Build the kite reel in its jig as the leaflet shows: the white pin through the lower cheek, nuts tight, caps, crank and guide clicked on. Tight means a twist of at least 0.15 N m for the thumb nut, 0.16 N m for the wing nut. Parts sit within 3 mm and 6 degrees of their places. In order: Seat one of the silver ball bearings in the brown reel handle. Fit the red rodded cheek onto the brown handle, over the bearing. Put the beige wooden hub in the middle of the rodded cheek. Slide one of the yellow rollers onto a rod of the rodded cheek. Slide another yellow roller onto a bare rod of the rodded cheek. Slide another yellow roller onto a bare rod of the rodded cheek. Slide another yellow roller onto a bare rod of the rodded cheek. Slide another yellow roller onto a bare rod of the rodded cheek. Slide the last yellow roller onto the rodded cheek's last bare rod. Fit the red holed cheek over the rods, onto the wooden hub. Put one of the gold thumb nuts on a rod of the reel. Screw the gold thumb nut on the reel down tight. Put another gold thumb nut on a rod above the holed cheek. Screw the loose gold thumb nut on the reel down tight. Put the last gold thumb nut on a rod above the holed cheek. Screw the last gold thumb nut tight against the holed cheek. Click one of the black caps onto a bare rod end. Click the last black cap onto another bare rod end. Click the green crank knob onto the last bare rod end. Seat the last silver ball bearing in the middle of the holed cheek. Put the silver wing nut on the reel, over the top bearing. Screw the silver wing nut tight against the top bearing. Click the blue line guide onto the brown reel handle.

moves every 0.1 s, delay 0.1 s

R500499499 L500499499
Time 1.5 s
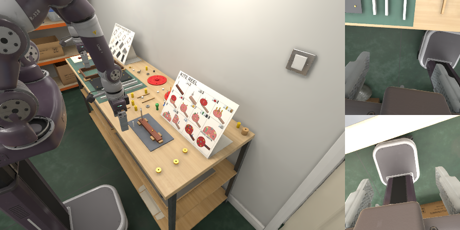C539 R449634398499600499548500412094e432510381 L374622517500600499548500412094e363515469

L504502497
L512506496
R499500498 L525512494500499500500
L538519491500499500460
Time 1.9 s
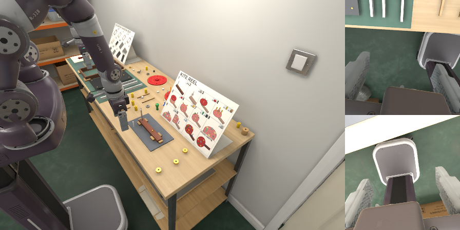C539 R449634398499600499548499412094e432510381 L380625516499600499549499413094e366517470

L547525489501498499460
L551527489501498499463
L551527488500498499500
L552527488500498499500
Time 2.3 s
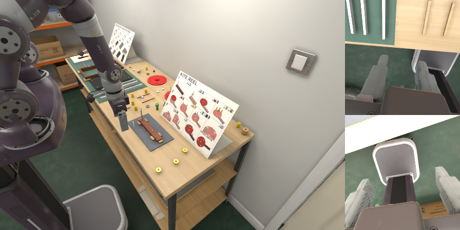C539 R449634398499600499548499412094e432510381 L401637511499600499551500414042e380525473

L551527488501498499500
L552527488501498498500
L552527488500497498500
L552527488500497499500
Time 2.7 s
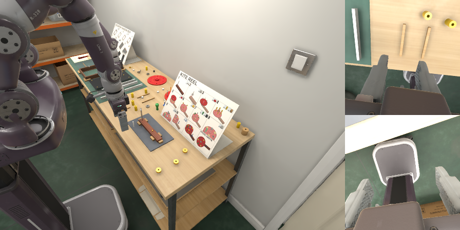C539 R449634398499600499548499412094e432510381 L421648507499600500554500416042e391534474

L552527489501498499500
L552527489501498498500
L552527489500498498500
L551527488500498498500
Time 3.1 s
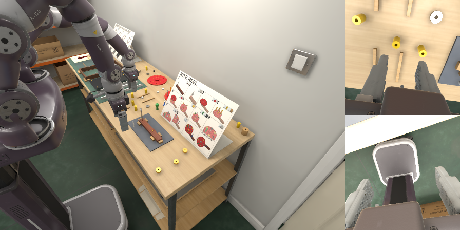C539 R449634398499600499548500412094e432510381 L446661503499600500557500418042e409554473

L544526490
L535524492501499498500
L523520494
L510515497
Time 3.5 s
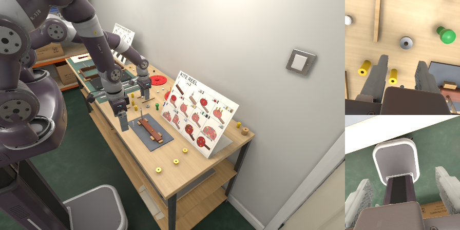C539 R449634398499600499548500412094e432510381 L461671500499600500558500419042e416567470

L503509499
L500503500
hold
L499499500500499500500
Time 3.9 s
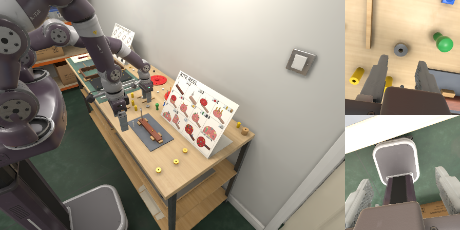C539 R449634398499600499548500412094e432510381 L463675499500600500558500419042e417573470

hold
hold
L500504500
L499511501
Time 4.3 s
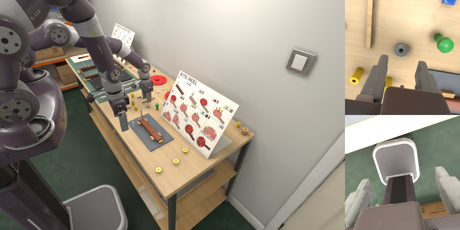C539 R449634398499600499548500412094e432510381 L463676500500600500559500419042e417574470

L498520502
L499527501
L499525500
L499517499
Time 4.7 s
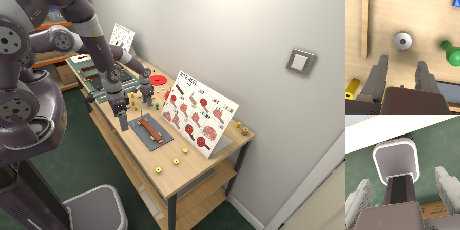C539 R449634398499600499548500412094e432510381 L462686500499600500559500419042e417585470

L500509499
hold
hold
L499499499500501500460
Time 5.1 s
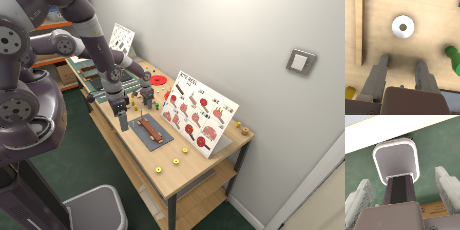C539 R449634398499600499548500412094e432510381 L463689500500600500559500419042e417588470

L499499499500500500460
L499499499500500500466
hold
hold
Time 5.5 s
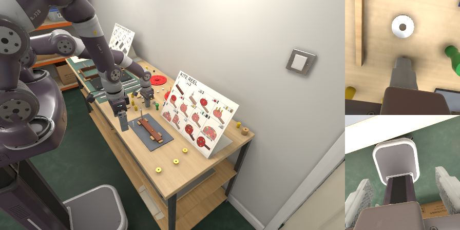C539 R449634398499600499548500412094e432510381 L462689500500600500559500419000e417588470

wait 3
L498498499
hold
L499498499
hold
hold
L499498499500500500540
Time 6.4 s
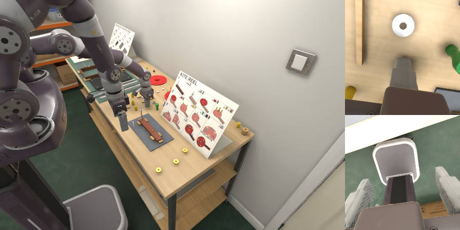C539 R449634398499600499548500412094e432510381 L462689500500600500559500419000e417588470

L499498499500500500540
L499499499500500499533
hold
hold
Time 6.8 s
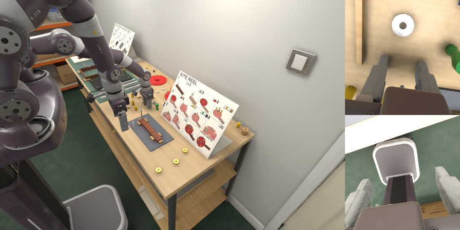C539 R449634398499600499548500412094e432510381 L462688500500600500559500419042e417587470

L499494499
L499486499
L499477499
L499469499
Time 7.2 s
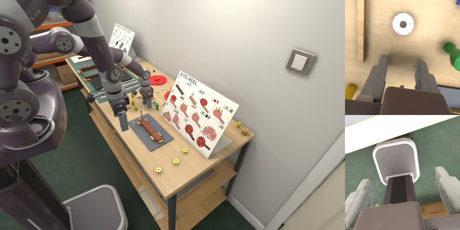C539 R449634398499600499548500412094e432510381 L462685500501600500559500419042e417581470

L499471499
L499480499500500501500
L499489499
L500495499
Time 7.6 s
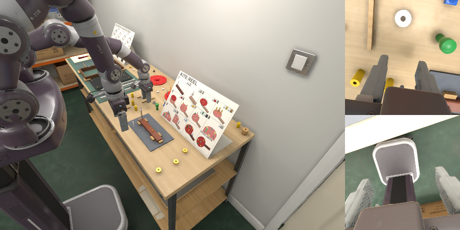C539 R449634398499600499548500412094e432510381 L462675500500600500559500419042e417573470

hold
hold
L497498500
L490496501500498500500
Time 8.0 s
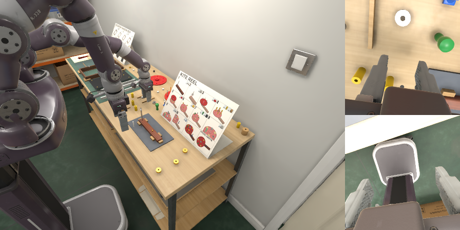C539 R449634398499600499548500412094e432510381 L462674500500600500559500419042e417572470

L480493503500496500500
L464488506500494500500
L450484509500491500500
L442482510500489500500
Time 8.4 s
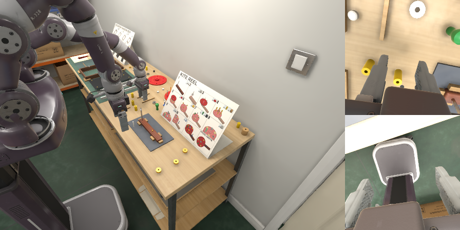C539 R449634398499600499548500412094e432510381 L454672502500600500563500422042e413565472

L440482510500487501500e468470507
Re501500499 L440482510500486501500e467473507
L440482510500485501500
L440482510500484501500
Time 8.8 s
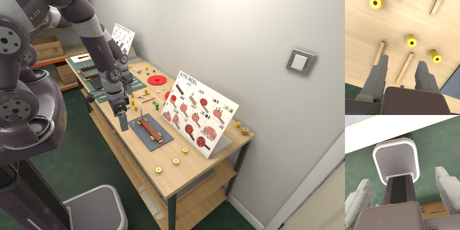C539 R449634398499600499548500412094e432510381 L428664506501600501576500435042e399550476

L440482510499483501500
L440482510499483501500
L440482509500483502500
R500499499 L440482510500483502500
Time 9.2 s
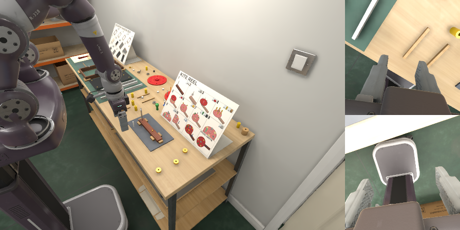C539 R449634398499600499548500412094e432510381 L403657511501600500590499456042e384539479

L440482510500484501500
L440481510500484501500
L439481510500484502500
L439482510500484502500
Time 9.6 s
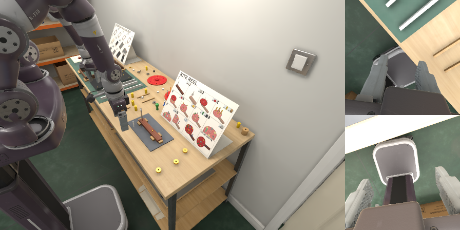C539 R449634398499600499548500412094e432510381 L377649515501600500598499480042e367531480

L440482510500485501500
L440481509500486501500
L442482509500487501500
L448484508500490502500
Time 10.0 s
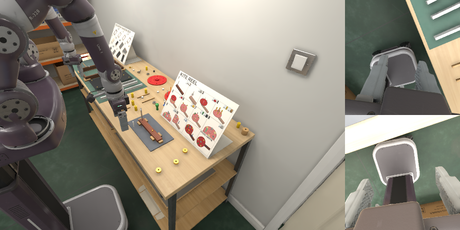C539 R449634398499600499548500412094e432510381 L348640520501600501600499505042e349526479

L456486507500492502500
L469490504500495501500
L481493503500497501500
L491496501
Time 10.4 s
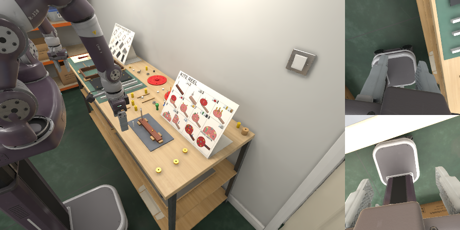C539 R449634398499600499548500412094e432510381 L332636522501600500599499515042e342525479

hold
hold
hold
B500501498
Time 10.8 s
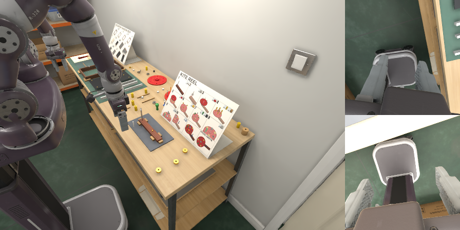C539 R449634398499600499548500412094e432510381 L331635523500600500599500516042e342525479

B498503493
B497505487
B495508479
B493511472
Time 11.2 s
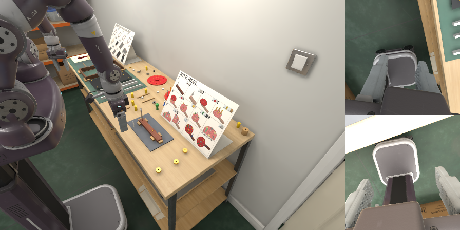C539 R448634396499600499546500411094e430510379 L333635525500600500599500513042e344525481

B492514465
B491516458
B489519452
B488521446
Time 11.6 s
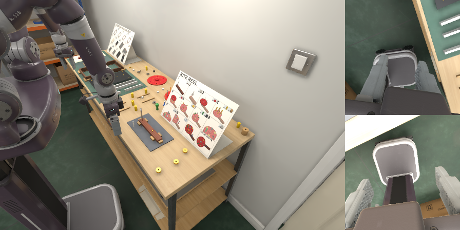C539 R443634391499600499535500406094e422510375 L344635531500600500600500501042e349525487

B487523441
B486525436
B486528431
B485529427
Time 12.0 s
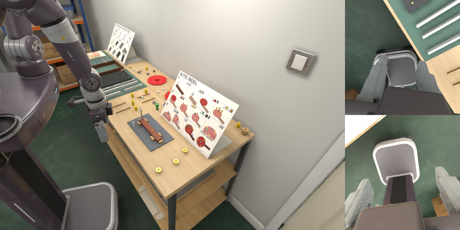C539 R433634383499600499517500401094e410510371 L362635539500600500599500483042e360525495

B484530424
B483531422
B483533419
B483533417
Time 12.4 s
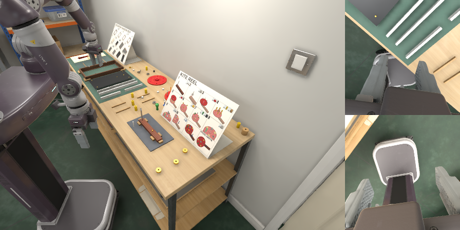C539 R421634376499600500497500400094e398510370 L383635544500600500593500463042e370525500

B482533416
B482533416
B483533417
B483533419
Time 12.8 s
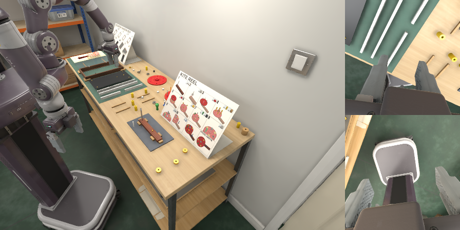C539 R402633371499600500469500405094e377510372 L414635543500600500579500438042e391525505

B483532420
B484531422
B484530425
B485528428
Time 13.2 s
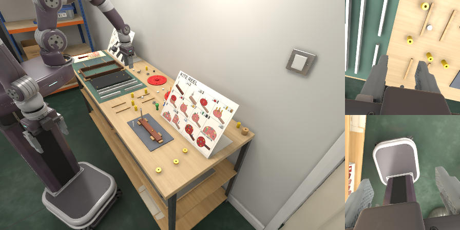C539 R387633372499600500447500415094e362510378 L438635535500600500562500421042e407525504

B486526433
B486525438
B487523443
B489520449
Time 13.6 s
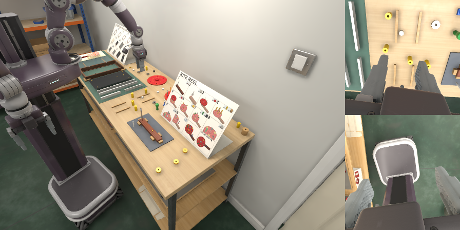C539 R374634375499600500431500428094e351510386 L457635525500600500545500411042e420525500

B490518454
B491515460
B493513467
B494510475
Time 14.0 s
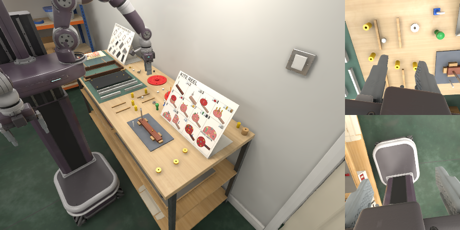C539 R366633378499600500423499437094e346510390 L467635517500600500534500406042e426525497

B496507482
B497504489
hold
hold
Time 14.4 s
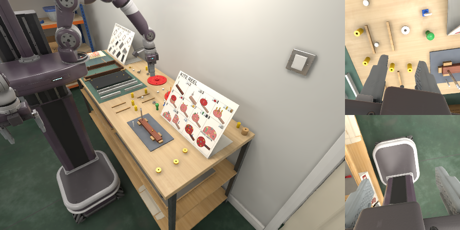C539 R363634380499600500419499441094e343510394 L472635512500600500528500404042e429525495

hold
hold
hold
hold
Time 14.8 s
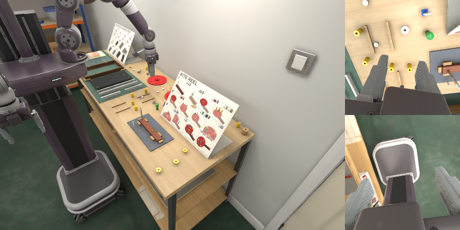C539 R363634379499600501419500441094e343510394 L472635512500600500528500404042e429525495

hold
hold
hold
R499504500e500504500 L499503500e500505500
R499510500e500511500 L499510500e500511500
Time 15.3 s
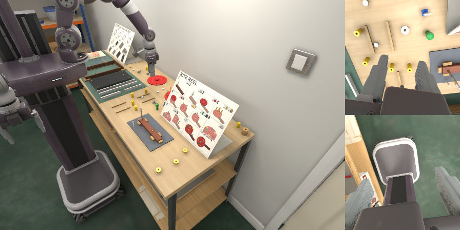C539 R363634379499600501419500441094e344511393 L472635512500600500528500404042e429525495

R499517500e500517500 L499517500e500517500
R499522500e501522499 L499522500e501522501
R499527500e503526498 L499526500e502525501
R499525500e502525498 L499524500e502524501
